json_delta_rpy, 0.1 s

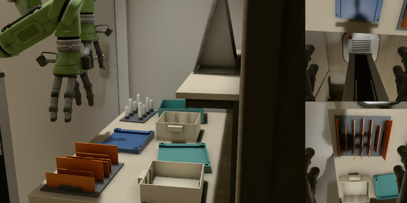R 394 -240 204, 0 0 -100, 0 100 0, 126, tips 18 -74 147, 18 74 147, -18 74 147, -18 -74 147. L 314 65 259, 0 0 -100, 0 -100 0, 126, tips 18 74 147, 18 -74 147, -18 -74 147, -18 74 147. Base. Camera 788 -1068 447, -21 95 -25, 98 21 -2

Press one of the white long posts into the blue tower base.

{"right": {"position": {"x": -0.4, "y": -0.2, "z": 0.1}}, "left": {"position": {"x": -0.4, "y": -0.2, "z": 0.1}}, "base": {"forward": 4.4, "left": 0.3, "turn_left": -0.3}}
